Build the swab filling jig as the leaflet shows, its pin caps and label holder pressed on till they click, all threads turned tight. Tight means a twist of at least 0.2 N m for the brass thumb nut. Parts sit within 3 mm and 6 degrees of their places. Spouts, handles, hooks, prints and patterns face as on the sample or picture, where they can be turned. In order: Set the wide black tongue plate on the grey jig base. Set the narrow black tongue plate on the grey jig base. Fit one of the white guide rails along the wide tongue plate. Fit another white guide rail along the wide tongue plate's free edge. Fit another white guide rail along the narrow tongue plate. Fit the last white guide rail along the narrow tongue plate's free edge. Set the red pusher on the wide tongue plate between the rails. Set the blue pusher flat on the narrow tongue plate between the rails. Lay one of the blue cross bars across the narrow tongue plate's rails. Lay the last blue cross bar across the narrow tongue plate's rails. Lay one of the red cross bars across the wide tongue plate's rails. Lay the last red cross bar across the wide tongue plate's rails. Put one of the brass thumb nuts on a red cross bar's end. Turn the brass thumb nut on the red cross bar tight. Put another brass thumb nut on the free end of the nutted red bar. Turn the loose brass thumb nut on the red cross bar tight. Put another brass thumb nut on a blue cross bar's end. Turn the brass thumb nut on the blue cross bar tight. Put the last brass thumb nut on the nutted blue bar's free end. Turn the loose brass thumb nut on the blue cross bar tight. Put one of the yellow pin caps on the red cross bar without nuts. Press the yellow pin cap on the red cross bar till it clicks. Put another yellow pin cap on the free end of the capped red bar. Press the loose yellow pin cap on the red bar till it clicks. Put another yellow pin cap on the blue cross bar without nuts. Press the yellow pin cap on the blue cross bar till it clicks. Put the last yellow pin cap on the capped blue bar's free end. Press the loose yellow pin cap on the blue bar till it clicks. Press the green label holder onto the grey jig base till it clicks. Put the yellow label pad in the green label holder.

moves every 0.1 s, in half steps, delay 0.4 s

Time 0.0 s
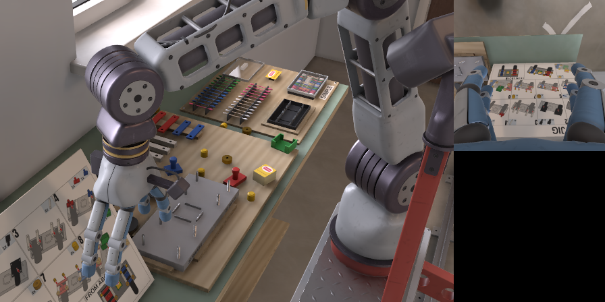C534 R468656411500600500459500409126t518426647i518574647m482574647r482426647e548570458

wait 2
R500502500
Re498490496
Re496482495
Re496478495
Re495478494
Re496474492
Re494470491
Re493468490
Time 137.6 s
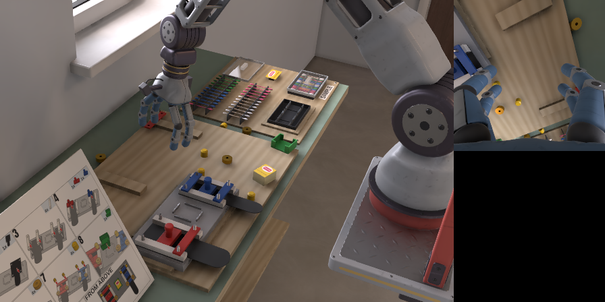C534 R471701558484598494438494578100t518441647i518558647m482558647r482442647e529565523

R473522610494578518500
R474526598493570520500
R482528574495552516500
R488530546497532510500
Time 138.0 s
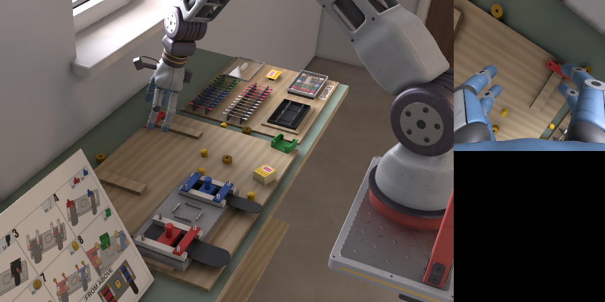C534 R465703583473596505494493600100t519441647i518558647m482558647r482442647e530573533

R494520521499516504500
hold
hold
R500500500
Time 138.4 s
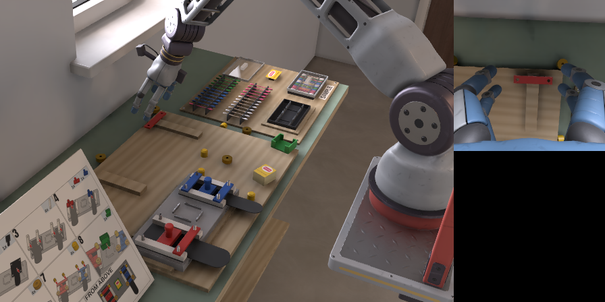C534 R460708602466593514538499593100t519441647i518558647m482558647r482442647e529584541

R500502500
R499512502
R499522502500498500500
R499530502
R500530500t500503500i500499500m500499500
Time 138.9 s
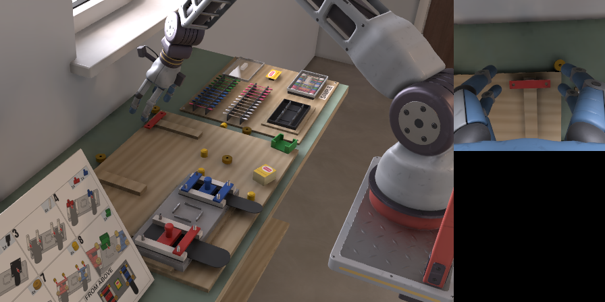C534 R460710603466593516542500591100t519441647i518558647m482558647r482442647e529587543

R500530500i500501500m500500499r500499500
R500526500t500505500i500494500m500494500r500505500
Rt500500499i500499500m500499500r500500499
R500506500t500501500i500498500m500498501r500503500
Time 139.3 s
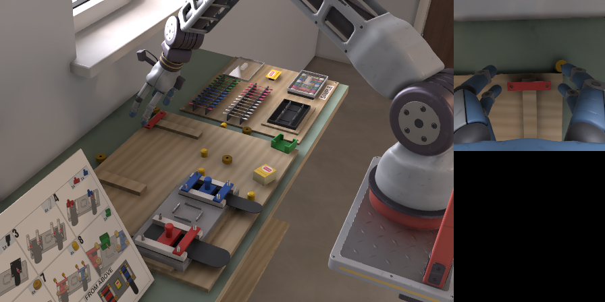C534 R460714604466593516541500591100t519441647i518558647m482558647r482442647e528590544

Rt500502500i500496500m500494500r500504500
Rt500499500i500499500m500499500r500501500
Rt500502500i500497500m500497500r500503500
Rt500504500i500496500m500496500r500504500
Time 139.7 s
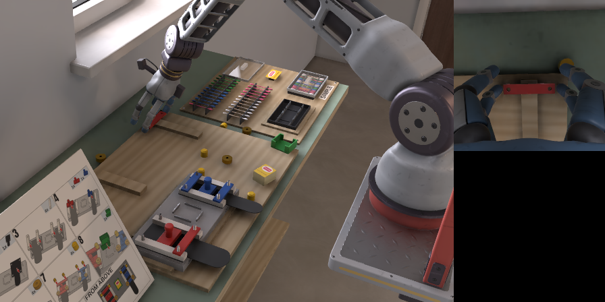C534 R460719604466593515541500591093t518445647i518555647m482554647r482445647e527593545

hold
Rt500504500i500496500m500501500r500499500
Rt500503500i500497500m500501500r500499500
hold
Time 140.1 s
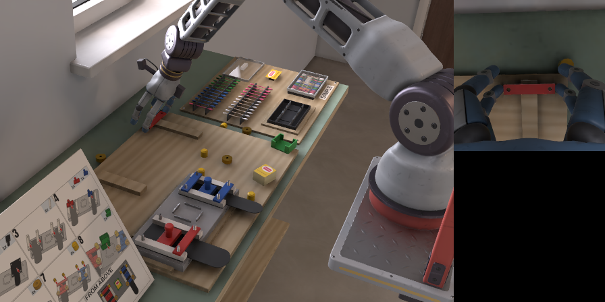C534 R460719604466593516541500591090t518446647i518553647m482552647r482447647e527593545

Rt500499500m500498500r500502500
Rt500503500i500493500m500491500r500509500
Rt500507500i500487499m500486500r500515500
Rt500508500i500486499m500484500r500516500
Rm500485500
Rt500496500i500510501m500497500r500505500
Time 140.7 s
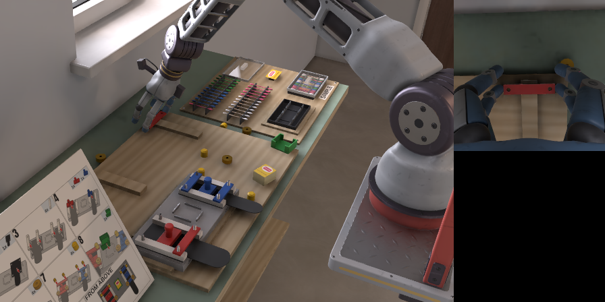C534 R460719604466593516541500591080t518452647i518548647m482552647r482447647e527593545

Rt500494500i500513501m500496500
Rr500506500
Rm500494500r500507500
Rm500493500r500508500
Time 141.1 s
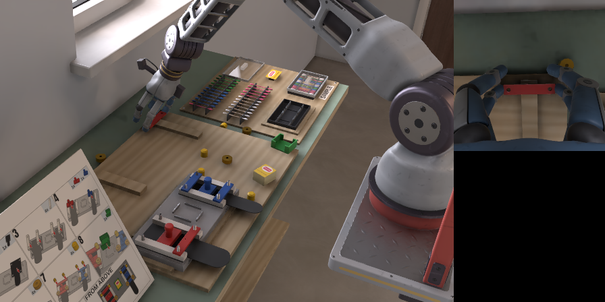C534 R460719604466593516541500591059t518459647i518534646m482550647r482449647e527593545

R501496498m500492500r500509500
R502480491501494498500m500491500r500509500
R501460478501484496500m500490500r500510500
R504452448504462488500r500511500
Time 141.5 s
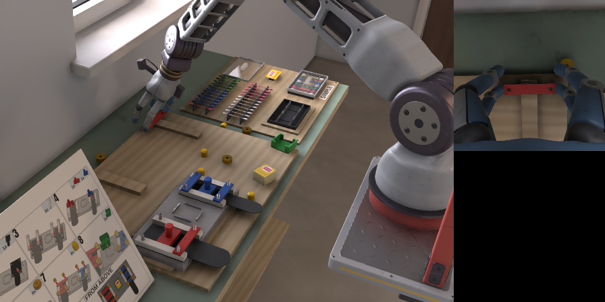C534 R460719604466593516541500591077t518453647i518546647m482551646r482449646e527593545

R508456419508440483500m500489500
R512464394508422479500m500488500r500512500
R512470384508414479500r500513500
R513478380506408479500m500487500
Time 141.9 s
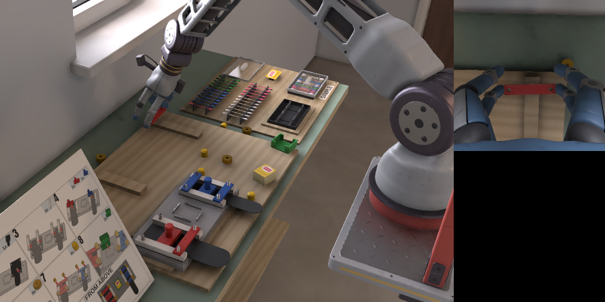C534 R460714600467593514534498594077t518453647i518547647m482551646r482449646e527590543

R514482378503406482500m500486500r500514500
R513488377500406483500r500515500
R514488375499406484500m500485500
R511492376498406486500m500484499r500516500
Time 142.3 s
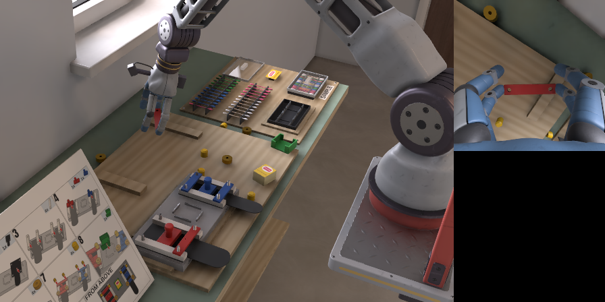C534 R462706578475597504478491597078t518453647i518547647m482551646r482449646e527578534

R513494377494404488500m500483499r500517500
R511496376491404488500
R513498377490404490500m500482499r500518499
R512500374487404490500r500519499
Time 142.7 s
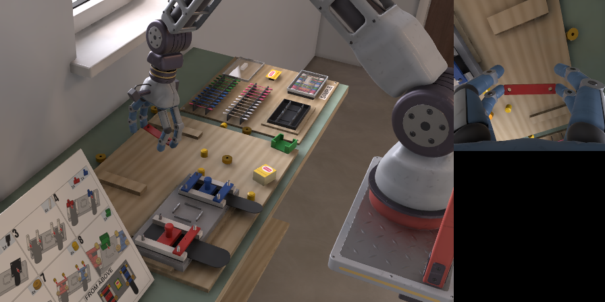C534 R466704553488599492421495562078t518453647i518547647m482551646r482450646e524570523

R513500377487406490500m500481499
R511504376484406491500r500520499
R511506376482406491500m500480499r500521499
R510510380480410490500m500479499
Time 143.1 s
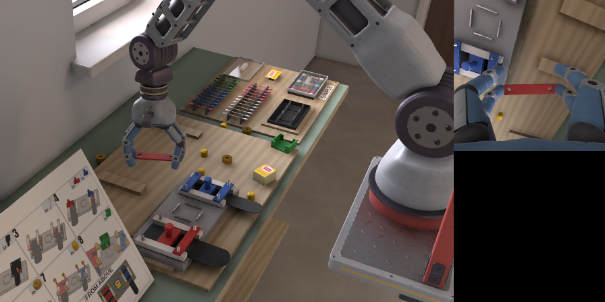C534 R468703527504599484400504498078t518453647i518547647m482550646r482449646e520567511

R510512390482418491500r500522499
R508518413483436492500m500478499
R507518438486456495500r500523499
R504512468492476497500m500477499r500524498
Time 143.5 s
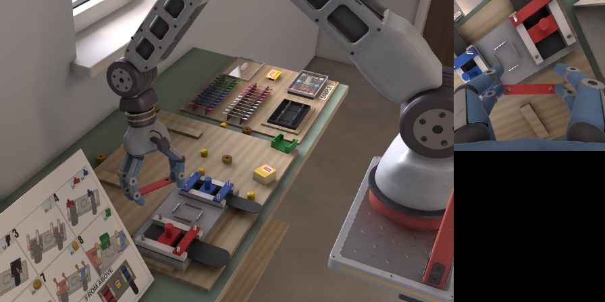C534 R471704501522596482424506435078t518453647i518547647m482550646r482450646e514568498

R501506488
Rm500476499r500525498
Rm500475498r500525498
Rr500526498
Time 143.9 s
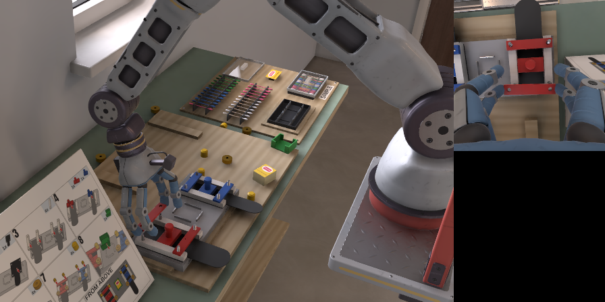C534 R473707484534593484457500410078t518453647i518547647m482550646r482450646e508572486

R502502501m500474498
R502504501m500473498r500527498
R502508501r500527497
R500510500m500472498r500528497
R500512500
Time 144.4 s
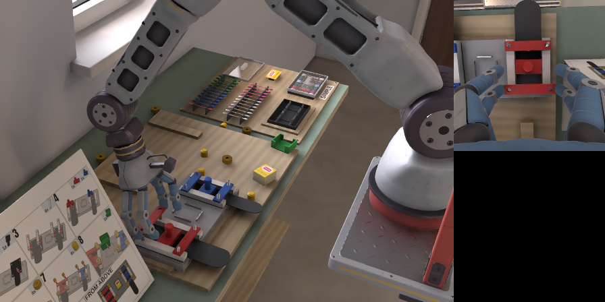C534 R473707484534593484459500409078t518453647i518547647m482550646r482450646e507573485

R500512500m500471497r500529497
R500512500
R500512500m500470497r500530497
R500512500m500469497
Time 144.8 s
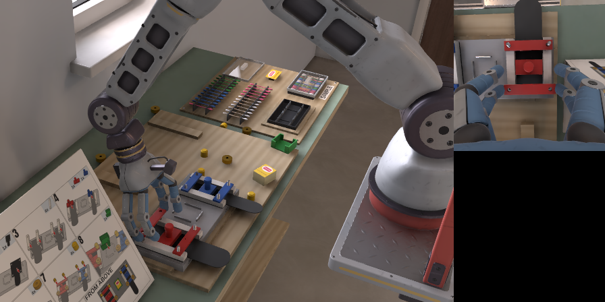C534 R473709484534593484459500409078t518453647i518547647m482550646r482450646e507574485

R500510500r500531496
R500506500m500468496
Rr500532496
Rm500467496
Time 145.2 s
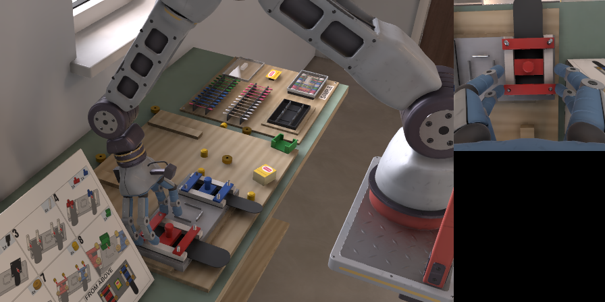C534 R473712484534593484459500409078t518453647i518547647m482550646r482450646e506575486

Rr500533496
Rm500466496
Rm500466495r500534495
Rt500496500i500504500m500469497r500530497
Rt500492500i500508500m500473499r500527499
Rt500490500i500511500m500477500r500522500
Rt500489500i500511500m500482502r500518502
Rm500485502r500516502
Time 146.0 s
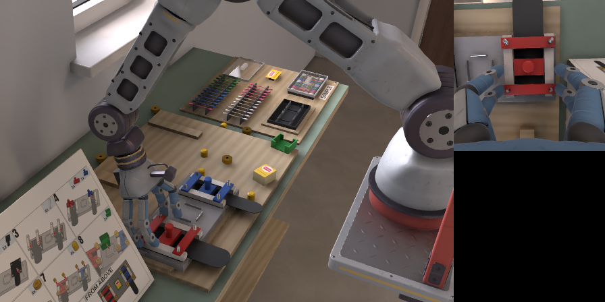C534 R473713484534593484459500409078t518453647i518547647m482550646r482450646e505576486

Rm500487502r500514502
Rm500489501r500512501
Rm500491501r500510501
Rm500493501r500507501
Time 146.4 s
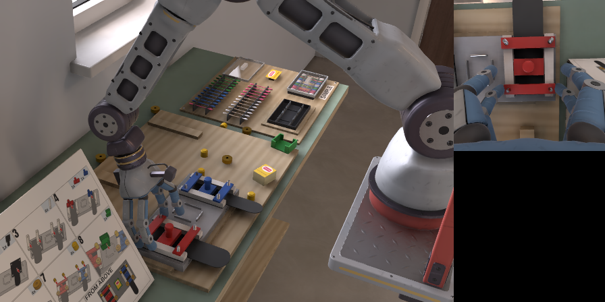C534 R473713484534593484459500409102t518441647i518559647m482550648r482449648e505576486

Rm500495501r500505501
Rm500497500r500503500
Rm500499500r500502500
Rm500501500r500500499
Rm500503499r500498499
Rm500504499r500496499
Rm500506498r500494499
Rm500507499r500493499
Rm500506499r500494499
hold
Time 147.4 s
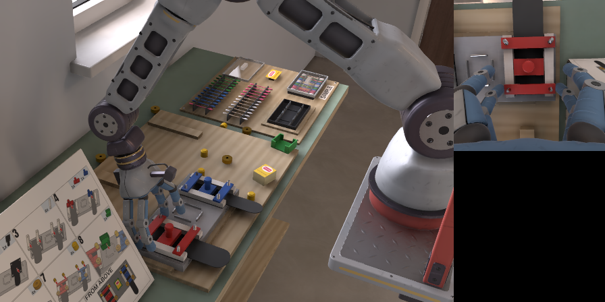C534 R473713484534593484459500409106t519438647i518561647m482553649r482448648e505576486

hold
hold
hold
hold
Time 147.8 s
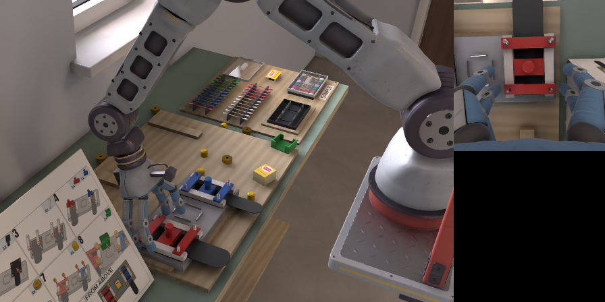C534 R473713484534593484459500409106t519438647i518561647m482560647r482441647e505576486

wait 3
R500480500
R500460503t500503500m500499500r500501500
R506452512500498503500t500507500i500496500m500495500r500505500
R514462528498496506500t500510500i500493500m500492500r500508500
R528468553494490511500t500510500i500490500m500490500r500511500
R540474577494486515500t500507500i500489500m500489500r500511500
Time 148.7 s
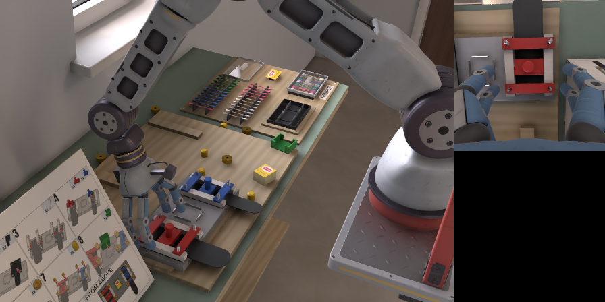C534 R473710484534593484459500409106t519438647i518561647m482561647r482439647e506576486

R548482593497484518500t500505500i500489500m500489500r500511500
R550488600498482519500t500504500i500489500m500489500r500511500
R552492601498482519500t500505500i500489500m500488500r500512500
R550496603500482520500t500506500i500489500m500488500r500512500
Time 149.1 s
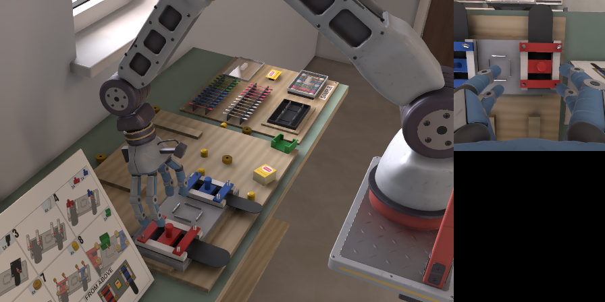C534 R477703492530594484463496407087t518450647i518553647m482552647r482448647e512568489

R552500601502480517500t500508500i500489500m500488500r500512500
R552504601505480516500t500508500i500489500m500488500r500512500
R552506601506480515500t500509500i500488500m500490500r500505500
R550510600509480514500t500510500i500494500m500495500r500505500
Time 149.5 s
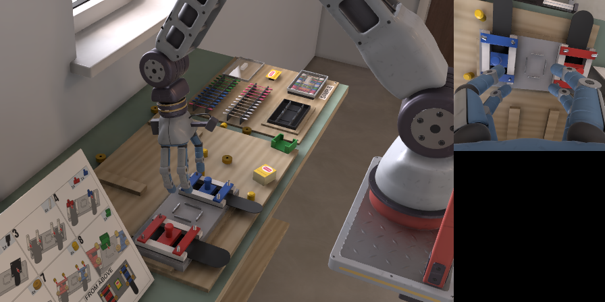C534 R487700512518597484476489404068t518455647i518540647m482539647r482462647e522560501

R549514602510480513500t500511500i500495500m500496500r500504500
R548520599512480511500t500502499i500496499m500497499r500503499
R544530591511482508500t500504499i500491498m500491498r500509498
R540536577510484507500t500503500i500499500m500499500r500501500
